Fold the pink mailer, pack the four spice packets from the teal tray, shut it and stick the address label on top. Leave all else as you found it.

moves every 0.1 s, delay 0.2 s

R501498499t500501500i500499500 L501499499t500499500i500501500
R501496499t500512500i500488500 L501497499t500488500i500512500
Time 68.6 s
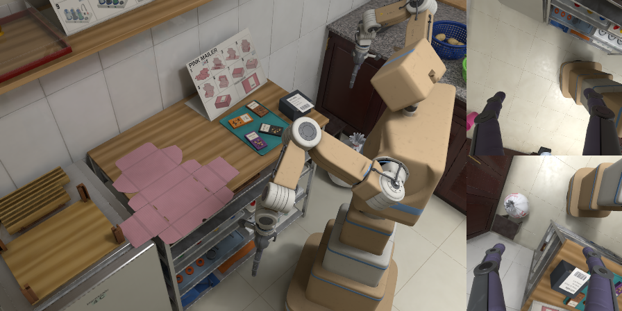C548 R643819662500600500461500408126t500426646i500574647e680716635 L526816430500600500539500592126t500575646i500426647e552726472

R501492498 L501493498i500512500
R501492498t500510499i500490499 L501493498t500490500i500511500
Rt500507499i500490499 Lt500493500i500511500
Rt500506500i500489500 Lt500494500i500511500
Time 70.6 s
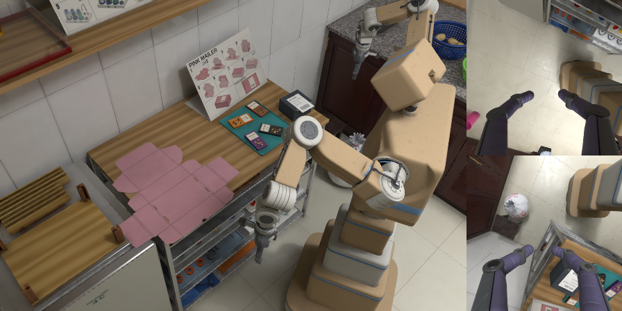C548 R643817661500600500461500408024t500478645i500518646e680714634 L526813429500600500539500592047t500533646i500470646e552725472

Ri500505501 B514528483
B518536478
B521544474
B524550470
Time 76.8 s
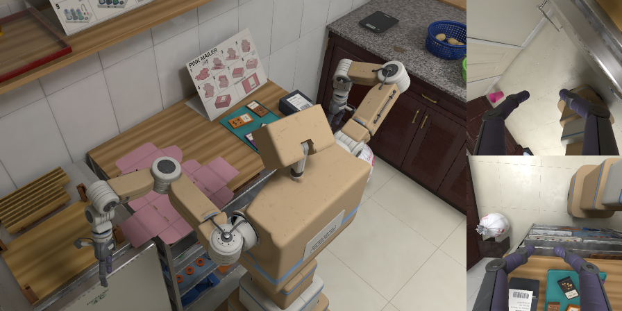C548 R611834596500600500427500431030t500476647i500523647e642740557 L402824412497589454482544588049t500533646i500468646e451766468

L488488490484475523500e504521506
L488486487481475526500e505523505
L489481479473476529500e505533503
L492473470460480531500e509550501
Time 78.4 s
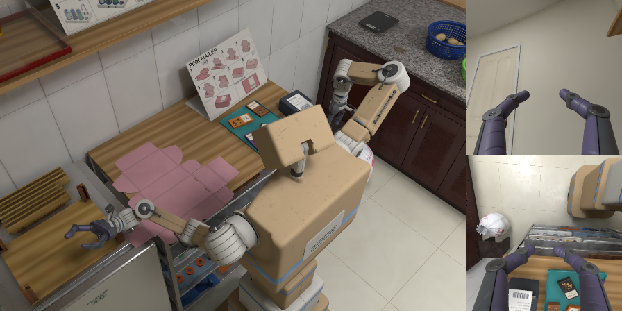C548 R611834596500600500427500431030t500476647i500523647e642740557 L384789431450440437421501562049t500533646i500468646e473832450

L493520561520550493500e505518468
L498518571523554491500e499514466
L507498594516560495500e483507462
L517468609500561507500e463497460
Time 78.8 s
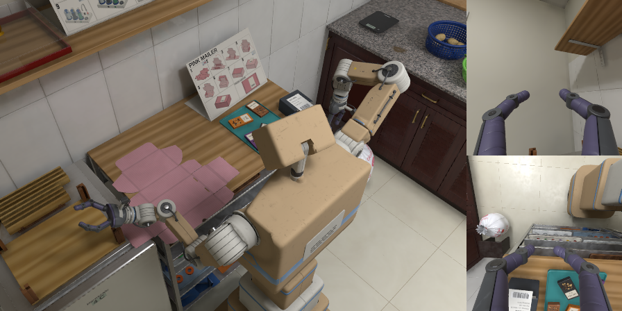C548 R611834596500600500427500431030t500476647i500523647e642740557 L380798458416453472475488596049t500533646i500468646e476840437

L527454604486555518500
L536466587479548521500
L544487574474545520500
L546513556470540515500
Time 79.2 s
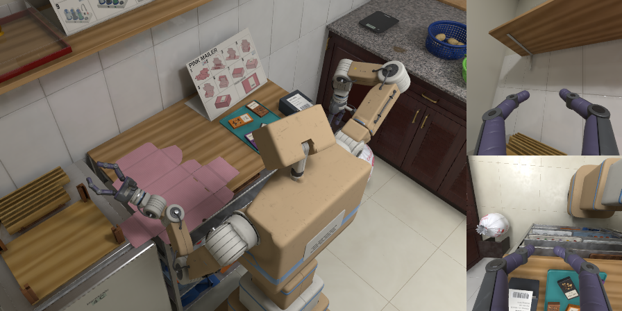C548 R611834596500600500427500431030t500476647i500523647e642740557 L389788503427446542553495585049t500533646i500468646e460836422

L542535538467536511500
L535553519464531506500
L526563501463526502500
L517564487464521499500
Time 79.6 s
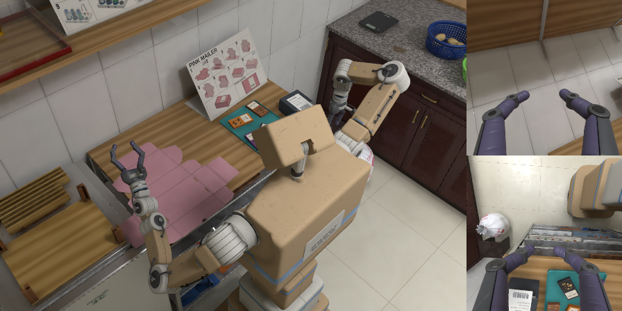C548 R611834596500600500427500431030t500476647i500523647e642740557 L408798526473467590586535538049t500533646i500468646e445825408

L508559481466518496500e474461485
L501544482470514492500
L496527487474510490500
L496515491478508489500
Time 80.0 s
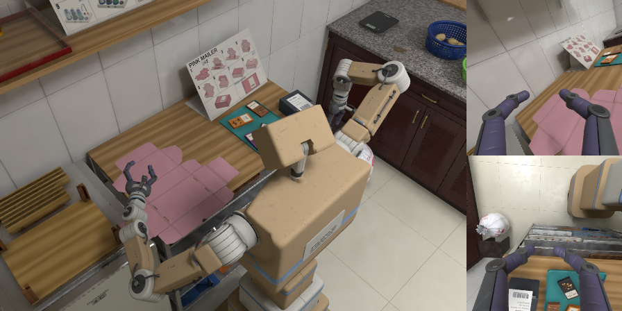C548 R611834596500600500427500431030t500476647i500523647e642740557 L415826522500515599592538494049t500533646i500468646e435811400

L495507491481505489500e486474518
L495502490483503490500e488474516
L494499487485501490500e490476514
L494498486486500491500e492478513
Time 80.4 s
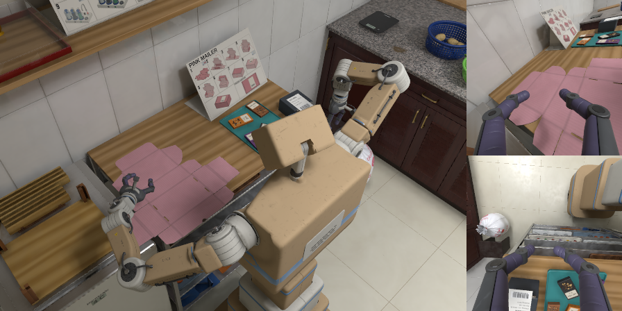C548 R611834596500600500427500431030t500476647i500523647e642740557 L413834518513542590596519477049t500533646i500468646e430801406

L494496485486499491500
L495494485488499492500
L496493485490498493500
L497494486491498494500
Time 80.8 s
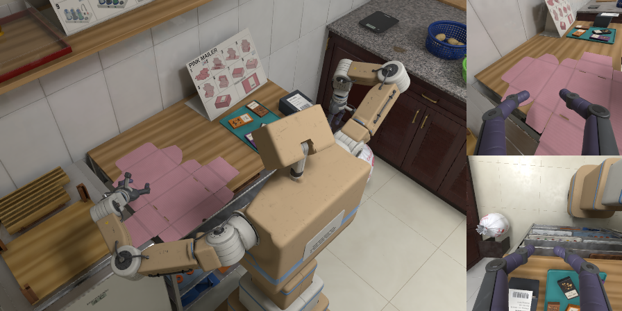C548 R611834596500600500427500431030t500476647i500523647e642740557 L411833512520557580597501476049t500533646i500468646e427793410

L498493488492498494500
L498493490493498495500
L499494491495498497500
L499496493496499498500
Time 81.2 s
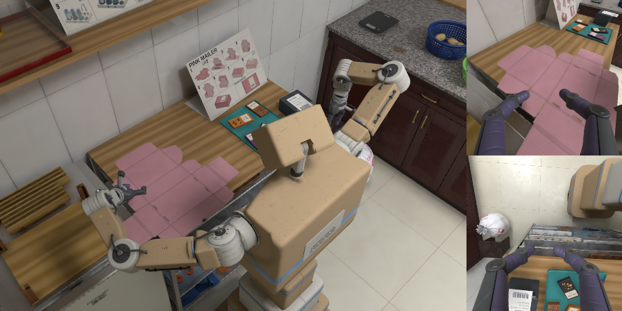C548 R611834596500600500427500431030t500476647i500523647e642740557 L409831507523564573597489479049t500533646i500468646e426788412

L499497495498499498500
L500498497499500499500
hold
L501498499
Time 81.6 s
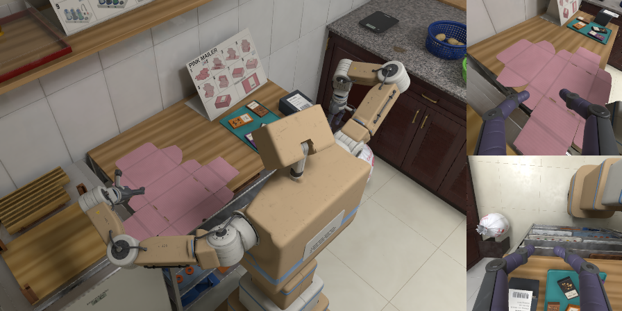C548 R611834596500600500427500431030t500476647i500523647e642740557 L409830505524567571597484482049t500533646i500468646e425786413

hold
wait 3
R500500499500502501500
R497502501501506503500
R494505505501511505500e507514503
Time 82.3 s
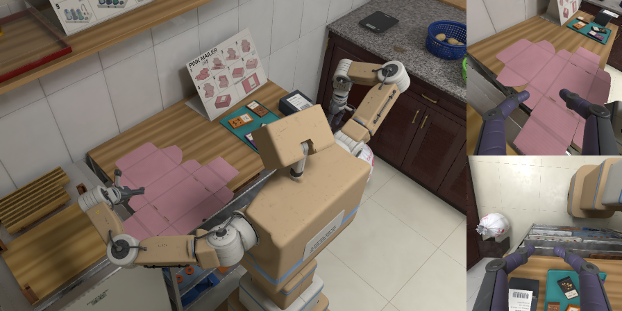C548 R610834596500600500427499432030t500476647i500523647e642740557 L409830505524567570597485481049t500533646i500468646e425786413

R490508508501517508500e509522505
R486512510500523511500e511529506
R481515512499527513500e511535507
R474517513498531515500e510543508
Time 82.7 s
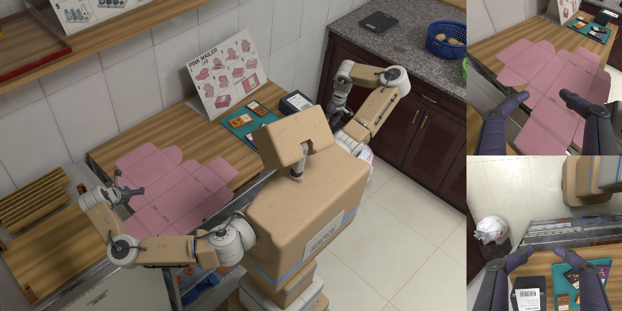C548 R605839600487599502411489455030t500476647i500523647e646748558 L409830505524567570597485481049t500533646i500468646e425786413

R466519514495535516500e507550510
R458520513492537518500e498554512
R448520512488538519500
R436517510484538520500
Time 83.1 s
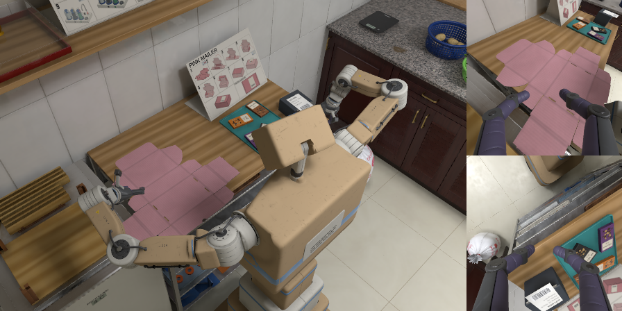C548 R592846605468595505405468498030t500476647i500523647e649768562 L409830505524567570597485481049t500533646i500468646e425786413

R427514507481538519500e471557516
R418509502478536518500e460551518
R411503496475532517500e451545517 Le499496501
R407500486474527515500e443540515
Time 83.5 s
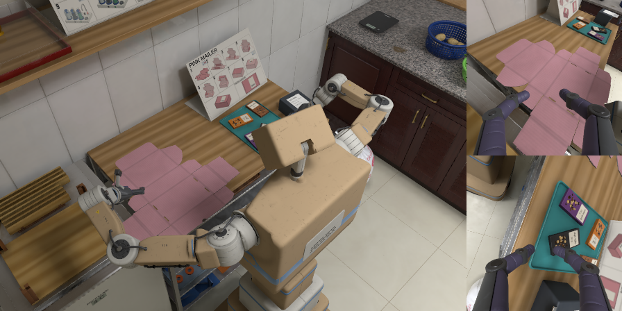C548 R556853609443582503436454562030t500476647i500523647e637791569 L409830505524567570597485482049t500533646i500468646e425786413

R407498476474522511500e438532511
R409496467474518508500e435525508
R412492461476514506500e434517504
R419488458478511503500e437509500
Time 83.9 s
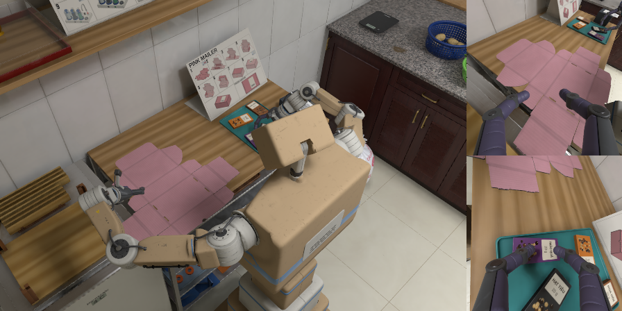C548 R517852598432573492465477591030t500476647i500523647e612805574 L409830505524567570597485482049t500533646i500468646e425785412

R425484455480510502500e438504497
R436483456483508500500e445500494
R447483458487506499500e452496493
R457484463489504499500e459494492
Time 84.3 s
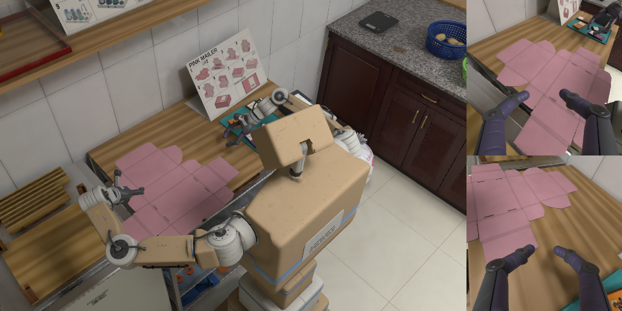C548 R486846580429568481478503597030t500476647i500523647e587807573 L408830505524567570597485482049t500533646i500468646e425785412

R468486469491503499500e468494492
R477488476494503499500e476494493
R487492485497502499500
R495495493
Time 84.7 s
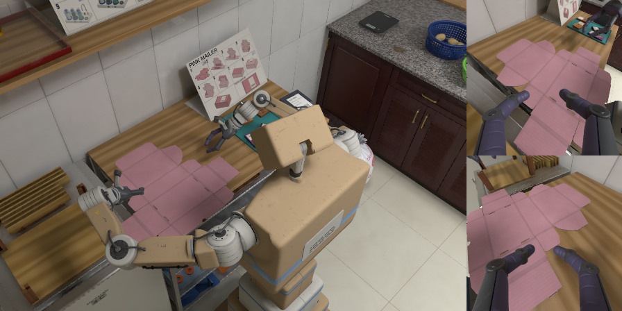C548 R473841568430567477482515597030t500476647i500523647e573805570 L408830505524567570597485481049t500533646i500468646e425785412

R500498498
R502498500500500501500
hold
hold
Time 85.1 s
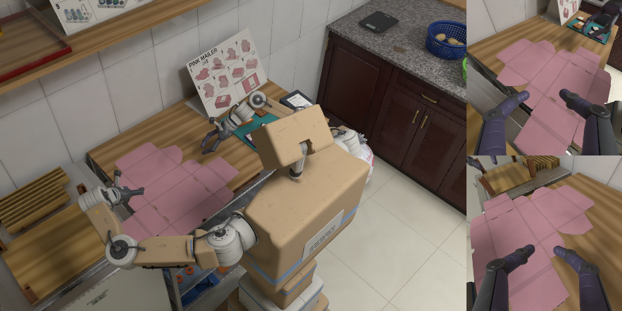C548 R472840567430567477483515597030t500476647i500523647e571805569 L408830505524567570597485481049t500533646i500468646e425785412

R501507499 L502509500500495500500
R501520499 L502524502500488500500
R501529498 L502534503500484500500
R501531498 L502536503500483500500
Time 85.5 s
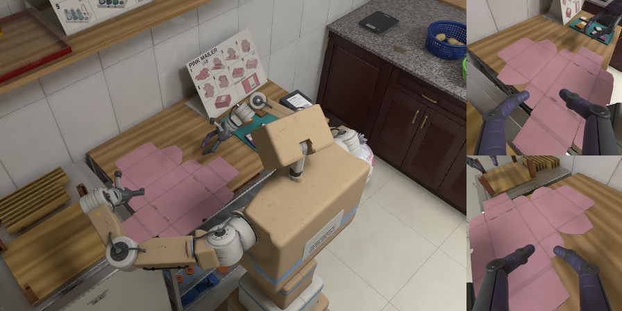C548 R472846567429567477483515597030t500476647i500523647e572807568 L408837505516567572598484492049t500533646i500468646e426789409

R500531499 L503537503500483500500
R500531499 L503537503500482501500
R500525498 L502535503500483501500
R501517499 L502532503501485500500
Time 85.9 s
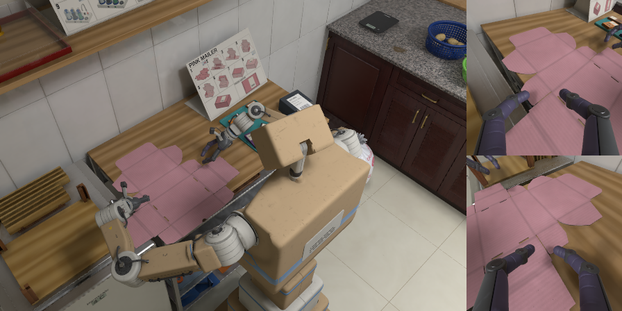C548 R471858566430567477482515597030t500476647i500523647e572812565 L408852507500567574598484514049t500533646i500468646e430800404

R502512500 L502527502501490500500
R502508500 L501518500
R501507499 L501513499500499501500
R501505499 L502508500
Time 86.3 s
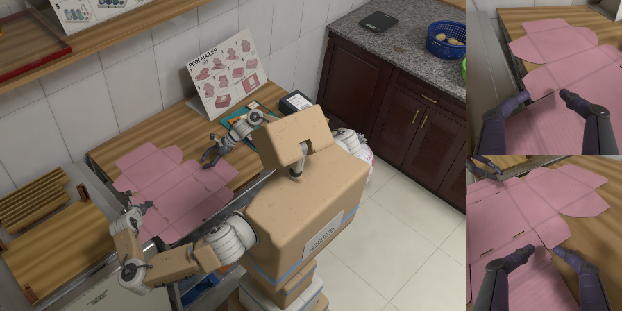C548 R471865566429567477482515597030t500476647i500523647e572814563 L408863508490567574595484528049t500533646i500468646e433808404

R502503497 L505505500
R504501493 L509502499
R514500495499501500500 L519500499500504500500
R529500500499502500500 L531498501500509500500
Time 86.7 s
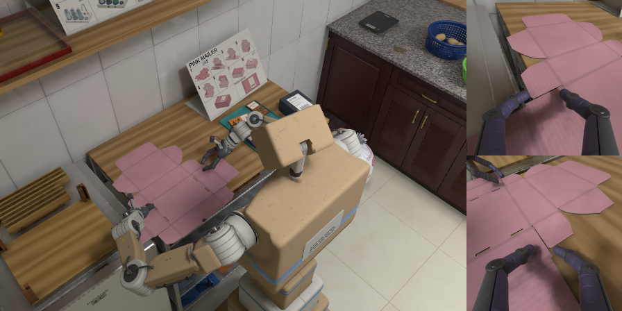C548 R472867565429567477483515597030t500476647i500523647e572815563 L410867507490567574595484528049t500533646i500467646e434809403

R540500505500503500500 L539498503500513500500
R543500507500503500500 L542498503500515500500
R542500507500503500500e539504506 L545500504500517499500i500511500
R543500508499503500500 L548501505500518499500i500525500
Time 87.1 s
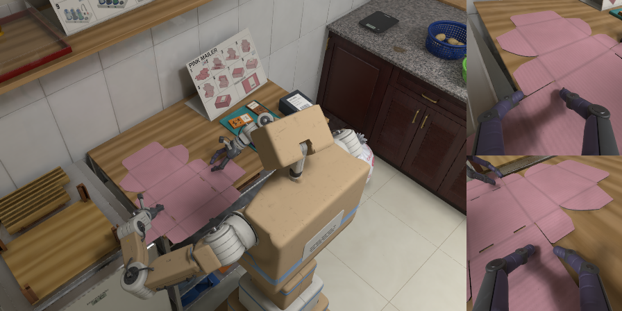C548 R484867566428567480486515598030t500476647i500522646e587820564 L422866508499567574598486514071t500533646i500446646e434810402

R544500508499502500500 L551501506500518498500i500542501
R545500508499502500500i500502501 L555500508500519497500i500559502
R535500502500502500500 L537502501499513497500i500537494
R522500494 L522500494i500522494
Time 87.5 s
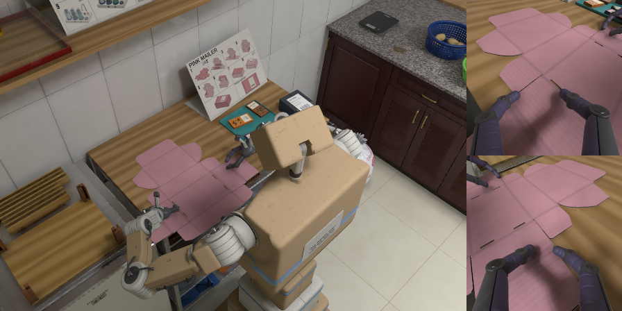C548 R502867570427566482490515598030t500476647i500522646e604821565 L441866510516567572599486491049t500533646i500468646e435811404

R511500492 L510499492500502499500i500504499
R505501495499500499500 Li500487504
R502501498 L501499498i500482505
Li500485503
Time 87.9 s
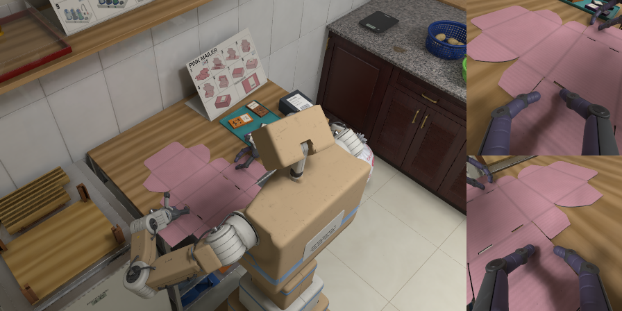C548 R507866568427566483491515598031t500476647i500524647e610821564 L447866508521567571598485486037t500533646i500480644e435812403

Li500487502
L500500499i500487502
Li500486502
R501495500501499500500 L503494501501500500500i500486502
R500485503502498501500 L508485504502500500500i500486502
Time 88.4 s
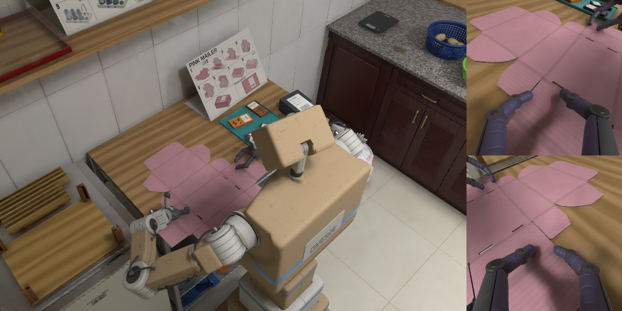C548 R507866568427566483491515598031t500476647i500524647e610821564 L447866508521567571598485485047t500533646i500470646e435812403

R496478509509494505500 L524484510507500502500i500495501
R491479513519488510500i500499500 L545491517514500504500i500504500
R488483515526484514500 L559498522519500505500i500507500
R487486516528482515500 L563501523521499505500
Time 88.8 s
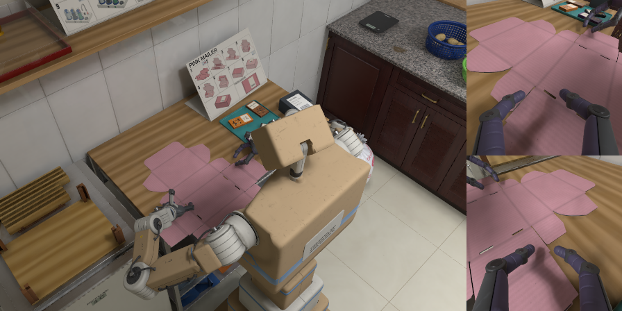C548 R504859572423562486478495597031t500476647i500523647e610818566 L460861514519557580598490483054t500533646i500463647e438815403

R486488516528482515500 L563502523521499505500
R485489515529482515500 L563503523522499506500
R485489515529482515500 L563503524522499506500e556540513
R486489515528483515500 L562503524522499506500
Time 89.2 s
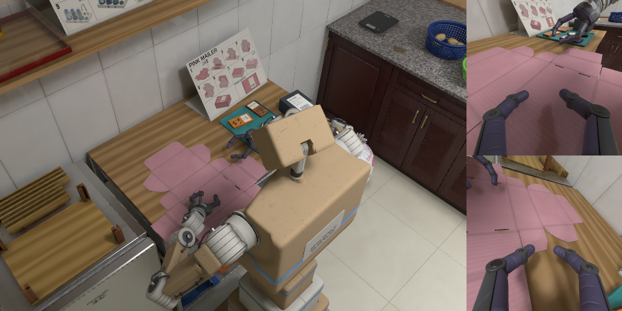C548 R499855578415551487462457582030t500476647i500523647e609818567 L482862523516536592598501482050t500533646i500466647e456834404

R486490515528483515500 L546505517518499506500
R486493514529482515500 L524509508512500506500
R485498513528482514500 L505511501507500505500
R485506512529482515500 L499511499504500504500
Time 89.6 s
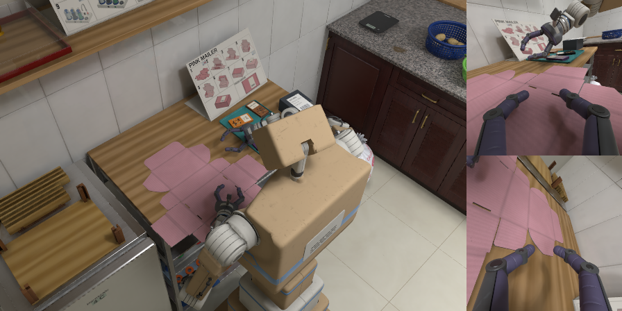C548 R492851586409537482459418540030t500476647i500523647e604816569 L501865531513513598598514485050t500533646i500467647e473844409

R486513509527483514500 L499508499502500503500
R487519508527484514500 L499506499
R490514506520488510500 L499504499
R496506503511495505500
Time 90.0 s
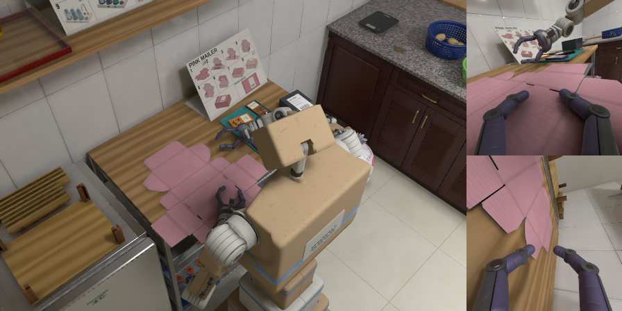C548 R486857590408526471473404498030t500476647i500523647e589812571 L501868531513511599597518485050t500533646i500467647e475844410

hold
hold
Li500500499
hold
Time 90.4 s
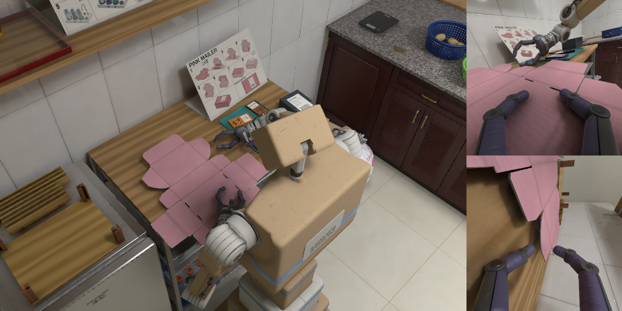C548 R486858590408526471476403492030t500476647i500523647e583811570 L501868531513511599597518485050t500533646i500467647e475844410

hold
L500499499501500501500
L500500499504500503500
L501500499506500505500t500500499
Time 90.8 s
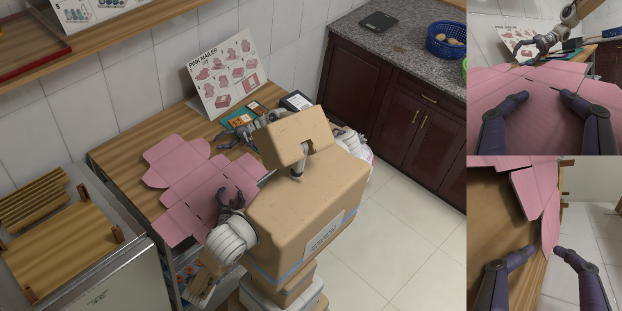C548 R485858591408526471475403492030t500476647i500523647e583811570 L501868531513511599597518485050t500534646i500467646e475844410

L501500499504500505500
L501499499502500502500
hold
hold
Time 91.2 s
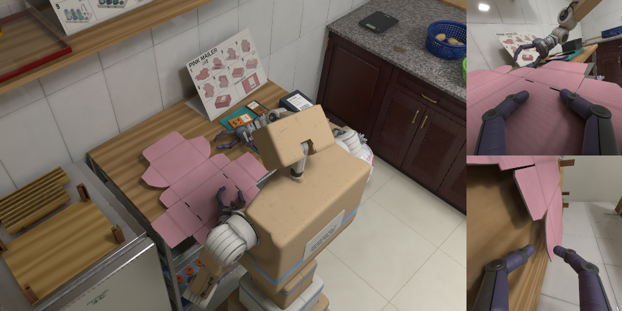C548 R485858591408526471475403492030t500476647i500523647e583811570 L501868531513506599596524486050t500534645i500467646e476845411

hold
R490498491 Lt500500501
R479498484
R473498480 Lt500500501
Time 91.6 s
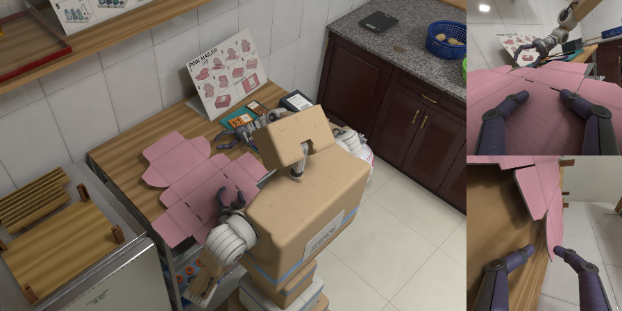C548 R483858589408526471475403492030t500476647i500523647e583811570 L501868531512506599596524486050t500533646i500467646e476845411

R474499481
R475499481 L500499499
R475498481500500500500
R475498482
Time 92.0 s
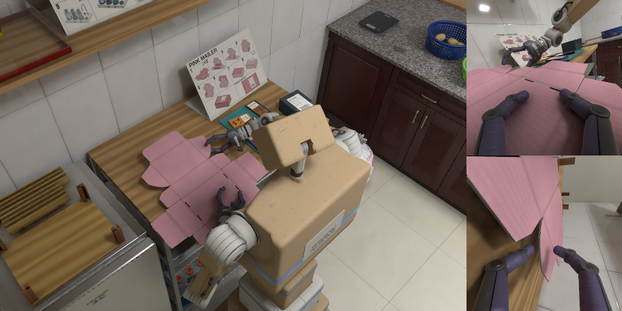C548 R473858582408526470475403492030t500476647i500523647e576812567 L501868531513506599596524486050t500534646i500467646e476845411

R476498483 L500499499499500500500
R487497487502499502500 L499499500496500497500
R498495493505498505500 L499499500493500493500
R504495496506497507500 L500499500491500492500
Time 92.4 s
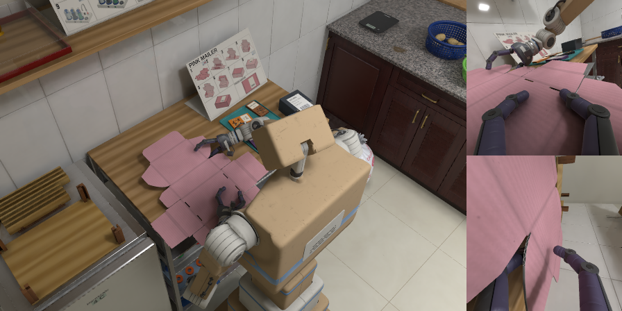C548 R464858576408525470476403491030t500476647i500523647e569813563 L501869531513508599597522486050t500534646i500467646e476845410

R504495496505497508500 L500498500491499492500
R504494496505497508500 L499498500491500491500
R504494496505498507500t500501499 L499499500491500491500e490496504
R504493496506498507500 L499500500491500491500i500500501
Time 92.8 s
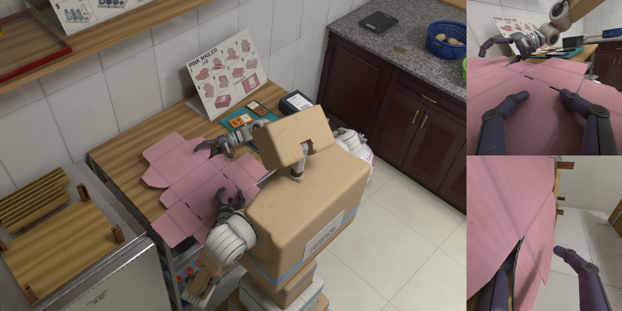C548 R465856575407518468487402483031t500475647i500523647e569814563 L500868531514519597598508484050t500534646i500467646e474844410

R505492495506497508500t500502499 L500502500491500491500
R511482490508493512500t500503499 L500503499493500494500
R518472485512489516500
R522470481517487516500t500504499
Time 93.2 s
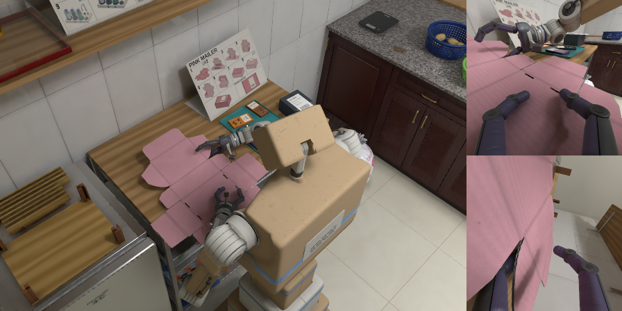C548 R467852572407509464501404473032t500474646i500523647e572815563 L500867532516527595599496485048t500534646i500469646e471843411

R524474477521486514500 Li500497502
R525479475524485513500 Li500496502
R526485475525484512500t500505499 Li500494502
R526491475524485513500 Li500492502
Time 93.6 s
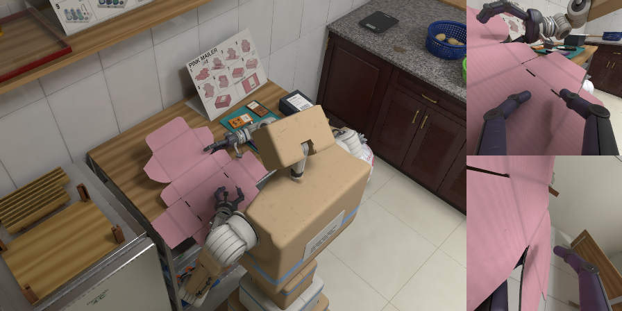C548 R478841562416504446531421447032t500474646i500523647e583812569 L500866531515526595599497485045t500534646i500472646e471843411

R526496476524485514500t500506499 Li500490503
R525501477524485514500 Li500488503
R521505481523487513500t500507498 Li500486504
R514505488515491509500t500508498 Li500484504
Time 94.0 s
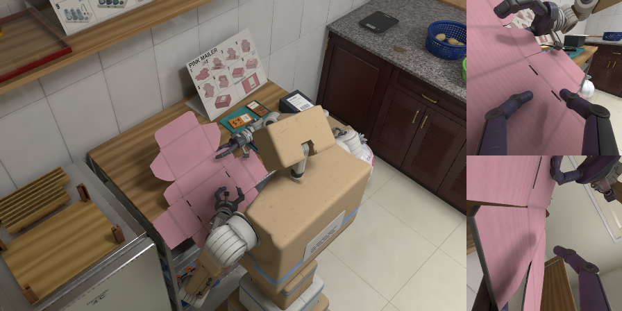C548 R488841552427510432556452432033t500473647i500523647e588806573 L500865531515526595599497485043t500534646i500474645e471843411

R506502495 Li500483504
Rt500509497 Li500482504
Rt500509497 Li500481503
R502499499501499500500t500509497 Li500480503
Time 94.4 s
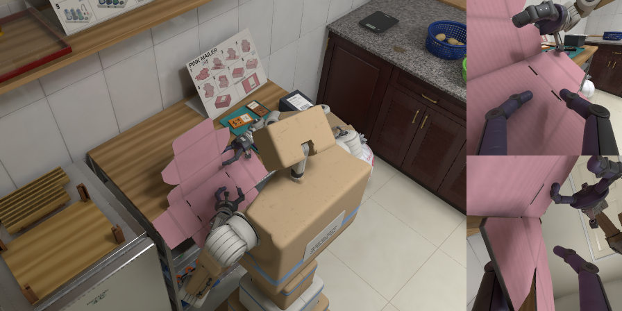C548 R491842550430513429562462432032t500474647i500523647e589804574 L500865531515526595599497485044t500534646i500473646e471843411

R508504494509495506500t500509498 Li500479503
R514510488519491512500 Li500478503
R517515486523489515500 Li500477503
R516516487522488516500t500509497 Li500477502
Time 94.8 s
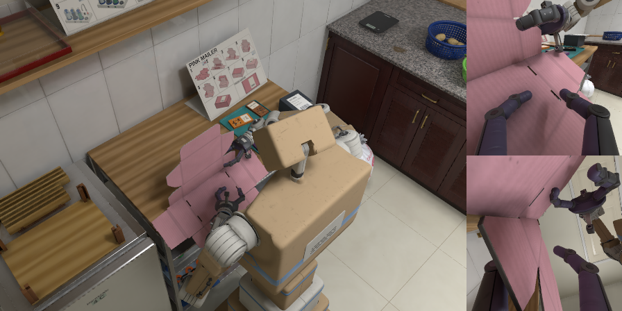C548 R493844547434516427570477432030t500476646i500523647e589802575 L500866531515526595599497485046t500534646i500471646e471843411

R514518488521487516500 Li500478502
R512517490519488515500t500505498 Li500481500
R508510493512493510500t500502499 Li500486500
R502502498503498502500t500500501 Li500488500
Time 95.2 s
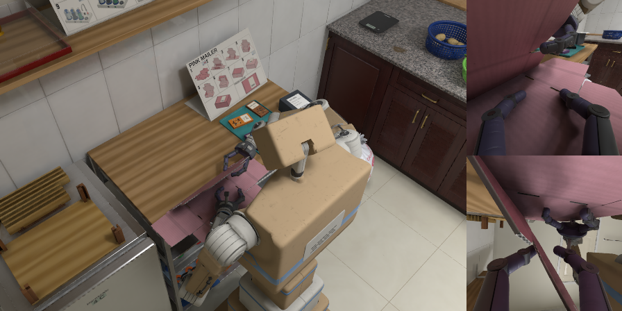C548 R500852543442525422582514444024t500482644i500523647e588799576 L500868532516527595599496484056t500534646i500461648e471843411

R494490504491506492500t500499501 Li500490500
R487481508481512484500t500498501 Li500492499
R484478511476514481500t500498501 Li500493499
R482478513474514480500t500498500 Li500495499
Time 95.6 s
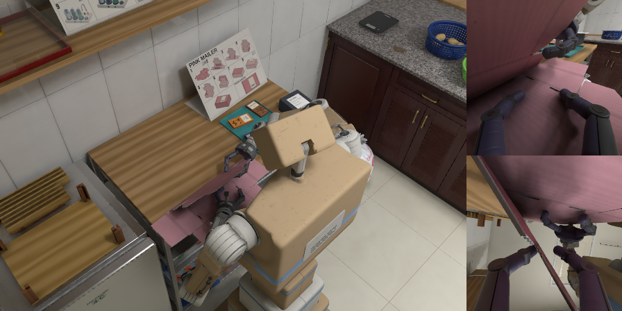C548 R497848545438521424577497437026t500480645i500523647e589800576 L500868532516527595599496484056t500534646i500460648e471843412

R481482515473514481500t500498500 Li500496500
R480485516473514483500t500498500 Li500497500
R478489519473515484500 Li500498500
R476494521473515484500t500499500 Li500499500
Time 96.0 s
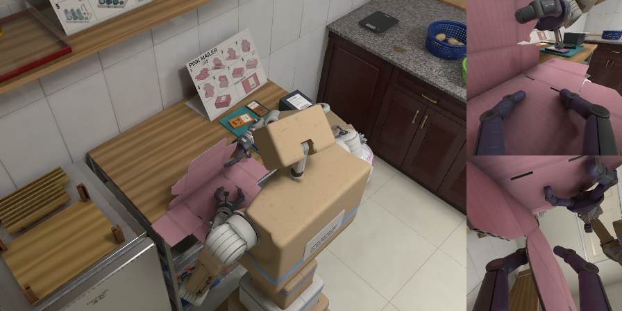C548 R490842551429512430560457432029t500477646i500523647e589805574 L500868532517527595599496484056t500534646i500461647e471843412

R476500525473516485500 Li500499500
R479504529474516486500 Li500501500
R490507532477513489500 Li500502500
R502507532483510492500 Li500502500
